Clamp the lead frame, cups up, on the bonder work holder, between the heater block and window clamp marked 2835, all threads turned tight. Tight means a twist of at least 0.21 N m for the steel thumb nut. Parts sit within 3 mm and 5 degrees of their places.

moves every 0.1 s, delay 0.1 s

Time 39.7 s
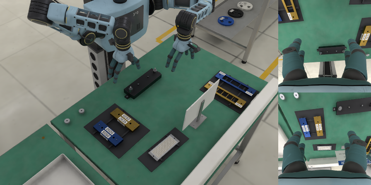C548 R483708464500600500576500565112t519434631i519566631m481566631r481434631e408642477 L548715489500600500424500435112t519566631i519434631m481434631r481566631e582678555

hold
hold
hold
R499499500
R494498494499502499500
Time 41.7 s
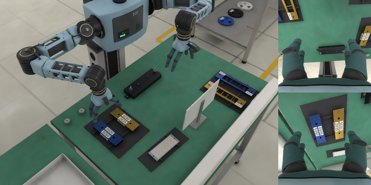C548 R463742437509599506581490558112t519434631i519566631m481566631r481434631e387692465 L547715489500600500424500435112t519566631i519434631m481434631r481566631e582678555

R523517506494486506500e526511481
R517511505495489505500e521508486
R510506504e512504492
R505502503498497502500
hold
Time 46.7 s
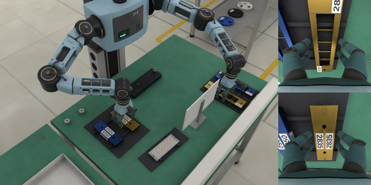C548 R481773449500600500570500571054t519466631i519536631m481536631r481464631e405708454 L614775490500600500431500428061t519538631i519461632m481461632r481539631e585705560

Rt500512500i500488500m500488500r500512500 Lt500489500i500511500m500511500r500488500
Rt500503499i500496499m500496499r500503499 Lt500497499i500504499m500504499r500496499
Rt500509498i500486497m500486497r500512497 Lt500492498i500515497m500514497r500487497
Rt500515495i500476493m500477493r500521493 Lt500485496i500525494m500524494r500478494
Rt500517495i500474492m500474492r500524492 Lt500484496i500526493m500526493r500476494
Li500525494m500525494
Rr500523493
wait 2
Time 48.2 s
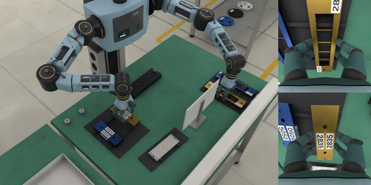C548 R482761451500600500556499583044t519471631i519531631m481531631r481471631e406704453 L614775489500600500431500428052t519534630i519465631m481465631r481534631e585705560

R518484551500464500500
R519493556500464501500
R520497557500465500500
R520498557500465500500
R520498557501465500500
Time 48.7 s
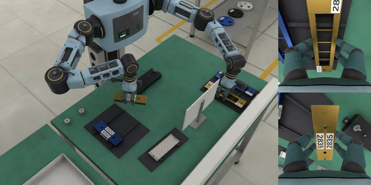C548 R490756470500600500511500599044t519471631i519531631m481531631r481471631e416707450 L614775490500600500431500428052t519534630i519465631m481465631r481534631e585706560

R519498557501465500500
R519499557501465500500
R519499557501465500500
R520499558501464500500e561505509
R519500556501466500500e560495511
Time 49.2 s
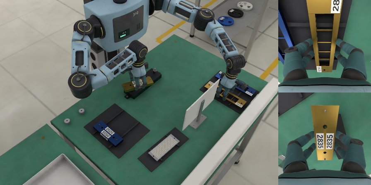C548 R499756494499600500459500591044t519471631i519531631m481531631r481471631e440712449 L614775490500600500431500428052t519534630i519465631m481465631r481534631e585706560

R515511546500473499500e547496512
R510521534500481499500e531503511
R505525520501490499500e514509508
R501520509
R499513502501499500500
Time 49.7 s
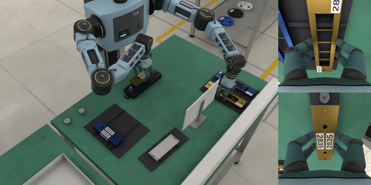C548 R506763513499600500428500569044t519471631i519531631m481531631r481471631e459714454 L614775490500600500431500428052t519534630i519465631m481465631r481534631e585705560

R499506500
R499502500
hold
hold
hold
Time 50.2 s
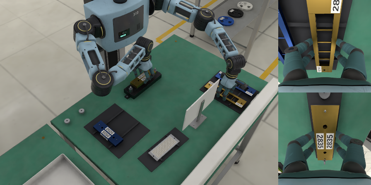C548 R506765513499600500427499569044t519471631i519531631m481531631r481471631e459715454 L614775490500600500431500428052t519534630i519465631m481465631r481534631e585705560

hold
hold
R498499500
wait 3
R499501499
R499503499
R499505499
R499505500
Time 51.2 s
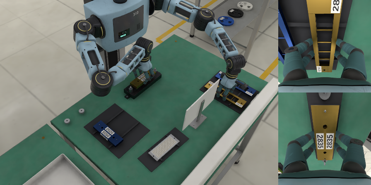C548 R506766513499600500427499569044t519471631i519531631m481531631r481471631e458715454 L614775490500600500431500428052t519534630i519465631m481465631r481534631e585705560

R499507500
R499508500
hold
R499502501
hold
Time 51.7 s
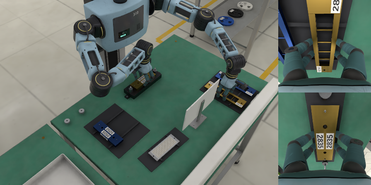C548 R506770512499600500427499569044t519471631i519531631m481531631r481471631e457716454 L614775490500600500431500428052t519534630i519465631m481465631r481534631e585705560

hold
R499500500t500508498i500487497m500487497r500512497
Rt500499500i500499500m500501500r500501500
Rt500498500i500502500m500502500r500498500
Rt500496500i500504500m500504500r500496500
Rt500493500i500507500m500507500r500493500
Rt500493500r500493500
R499500501t500496500i500503500m500503500r500496500
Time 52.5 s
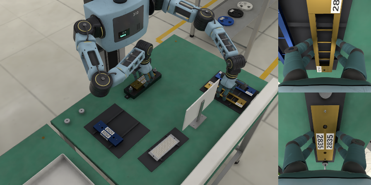C548 R506770512499600500427499569058t519463631i519538631m481538631r481464631e457716454 L614775490500600500431500428052t519534630i519465631m481465631r481534631e585706560

Rr500498500
R499495501
R499486500
R501475494
R503465483500501500500
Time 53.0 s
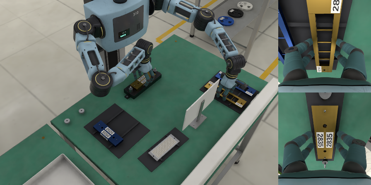C548 R506767512499600500427499569060t519462631i519539631m481539631r481462631e458716454 L614775490500600500431500428052t519534630i519465631m481465631r481534631e585706560

R506466468
R510476453500502500500
R512488442
R513496437
R513499435499501500500
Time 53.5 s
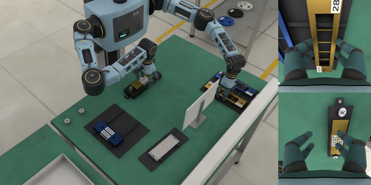C548 R510757495499600501429499570060t519462631i519539631m481539631r481462631e450709449 L614775490500600500431500428052t519534630i519465631m481465631r481534631e585706560

R514499435499502499500
R514499434
R514500435499502499500
R513500435
R514500435
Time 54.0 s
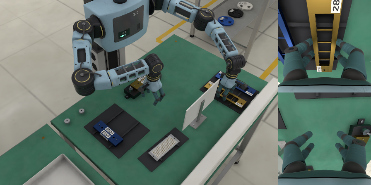C548 R515757466499600501430499572060t519462631i519539631m481539631r481462631e442706447 L614775490500600500431500428052t519534630i519465631m481465631r481534631e585705560

R514500435499502500500
R514500435
R514500435498502499500
R514500435498502499500
R514500435
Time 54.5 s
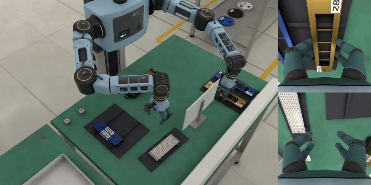C548 R521757438499600501432498573060t519462631i519539631m481539631r481462631e445704447 L614775490500600500431500428052t519534630i519465631m481465631r481534631e585705560

R514500435
R512506443498501499500
R509517456498501499500
R505523473
R503523487
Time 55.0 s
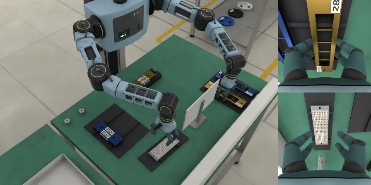C548 R526760413500600502433499574060t519462631i519539631m481539631r481462631e458702450 L614775490500600500431500428052t519534630i519465631m481465631r481534631e585705560

R501516496
R500509500
R499504501
hold
hold
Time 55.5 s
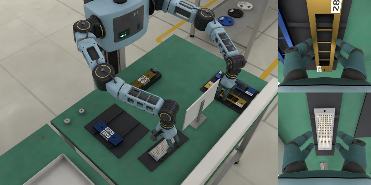C548 R527765410500600500433500575060t519462631i519539631m481539631r481462631e462704452 L614775490500600500431500428052t519534630i519465631m481465631r481534631e586705560

hold
hold
hold
R498499502
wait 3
R499508502
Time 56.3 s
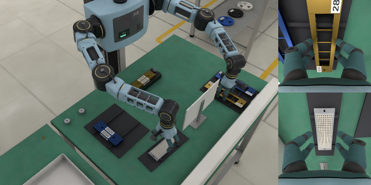C548 R527766411500600500433500574060t519462631i519539631m481539631r481462631e462704452 L614775490500600500431500428052t519534630i519465631m481465631r481534631e585705560

R499516503
R498522503
R498521502
R498514502
R499506501500500500500
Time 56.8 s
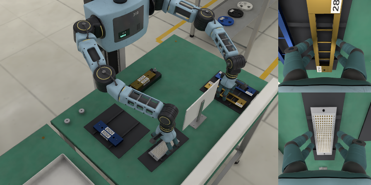C548 R527773411500600500433500575060t519462631i519539631m481539631r481462631e463707453 L614775490500600500431500428052t519534630i519465631m481465631r481534631e585705560

Lt500485498
Rt500506500i500494500m500494500r500506500
Rt500512500i500488500m500488500r500512500
Rt500512500i500488500m500488500r500512500
Rt500512500i500488500m500488500r500512500
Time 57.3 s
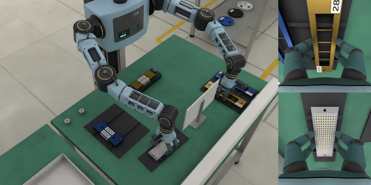C548 R527774411500600500433500575043t519471631i519531632m481530632r481470631e463708454 L614775490500600500431500428052t519534631i519465631m481465631r481534631e585705560

Rt500503500i500495499m500495499r500505499
Rt500506499i500490498m500490498r500509498
Rt500506498i500490497m500490497r500510497
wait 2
R498491502
R498479502
R496463506
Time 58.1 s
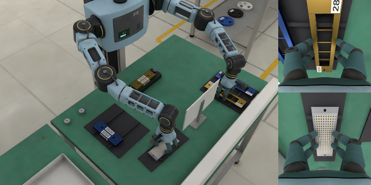C548 R527773411500600500433500575036t519475631i519527631m481526631r481474631e463708454 L614775490500600500431500428052t519534631i519465631m481465631r481534631e585705560

R492455513
R484460528500499500500
R476472543
R473485555501498501500
R473494561501498501500
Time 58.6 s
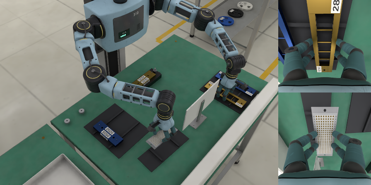C548 R522757421500600499433501574036t519475631i519527631m481526631r481474631e447703448 L614775490500600500431500428052t519534631i519465631m481465631r481534631e585705560

R476498565
R480500567501499500500
R483500568501498500500e485501499
R485500569
R486500569502498501500
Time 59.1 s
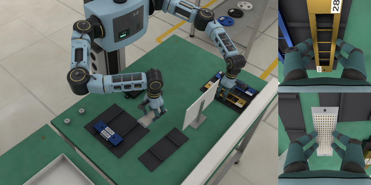C548 R514756446501600498431502573036t519475631i519527631m481526631r481474631e437704447 L614775490500600500431500428052t519534631i519465631m481465631r481534631e585706560

R488500569
R489500569501498501500
R490500569
R490500570501498501500
R490500570
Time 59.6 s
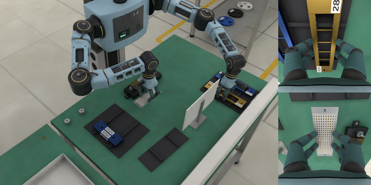C548 R510756478500600498429501571036t519475631i519527631m481526631r481474631e441706447 L614775490500600500431500428052t519534631i519465631m481465631r481534631e585706560

R490500570
R490501568501498500500
R491506562
R492511552
R494514535
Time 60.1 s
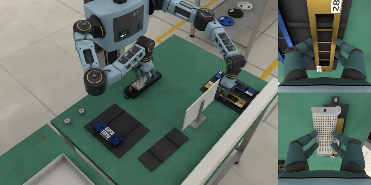C548 R507758506500600499428501569036t519475631i519527631m481526631r481474631e457711452 L614775490500600500431500428052t519534631i519465631m481465631r481534631e585706560

R497514518
R498511507
R499507502
hold
hold
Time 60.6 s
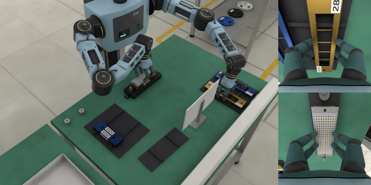C548 R506763513499600500428500569036t519475631i519527631m481526631r481474631e459714454 L614775490500600500431500428052t519534631i519465631m481465631r481534631e585706560

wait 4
R499500499
hold
hold
hold
R499501501500499500500
R499502501
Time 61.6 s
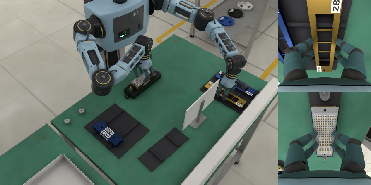C548 R506763513500600500428500569036t519475631i519527631m481526631r481474631e459714453 L614775490500600500431500428052t519534631i519465631m481465631r481534631e585706560

R499504500
R499505500
R499505500
R499505501
R499504501
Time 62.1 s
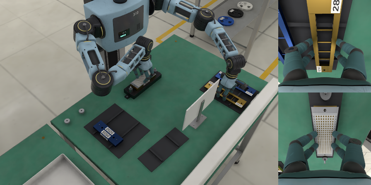C548 R506765512499600500427500568036t519475631i519527631m481526631r481474631e459715454 L614775490500600500431500428052t519534631i519465631m481465631r481534631e585706560

hold
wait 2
Rt500505499i500491498m500492498r500508498
Rt500500499i500497499m500498499r500502499
Rt500494500i500504500m500504500r500495500
Rt500493500i500506500m500507500r500493500
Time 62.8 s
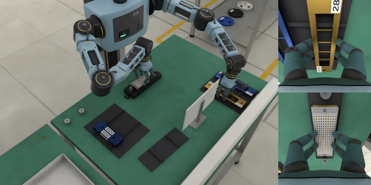C548 R506766513500600500427500568036t519474631i519527631m481526631r481474631e458715454 L614775490500600500431500428052t519534631i519465631m481465631r481534631e585706560

Rt500493500i500507500r500493500
Rt500497500
Ri500502500
hold
R498494500 L499494501
R498485499500499500500 L499486501499499500500
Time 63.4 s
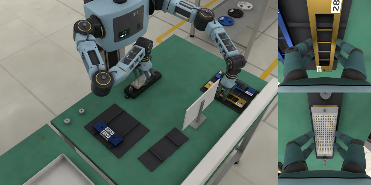C548 R506766513499600500427500568050t519467631i519533631m481533631r481467631e458715454 L614775490500600500431500428052t519534631i519465631m481465631r481534631e585706560

R496478489500495499500t500505500i500495500m500495500r500505500 L498477501499492500500
R491475473500490500500 L497469502500482500500
R484479455500486500500t500505500i500495500m500495500 L494466504500473500500
R479487443500483500500t500502500i500496500m500496500r500503500 L490465508500469500500
R474494438500482500500t500505499i500491498m500491498r500509499 L483471513500467500500e509487520
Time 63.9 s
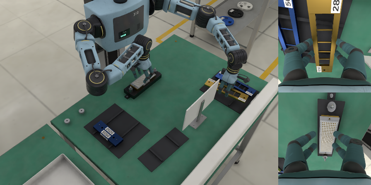C548 R504758505500600500421500561041t519472631i519529631m481529631r481471631e451710450 L614766490500600499444499417052t519534631i519465631m481465631r481534631e587702562

R471498437499482500500t500502500i500497500m500497500r500503500 L478478518501467500500e509488523
R467499438499482500500t500499500i500501500m500501500r500499500 L474486522501466500500
R463499440499482500500t500498501r500497501 L472493524501467500500
R460498442499482500500 L471496524500467501500
R456499445499482500500 L471498524500467501500
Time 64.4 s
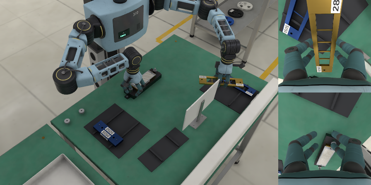C548 R489756476501600501406500535037t519473631i519526631m481526631r481474631e414702450 L604757498501600500496500400052t519534631i519465631m481465631r481534631e592697576

R453499447499482501500 L471498525500466501500
R450499450499482501500 L471499525501466501500
R448499453499482501500 L471499525501467501500
R446499456499483500500 L471499524501467501500
R451499463499484500500 L471499524500467501500
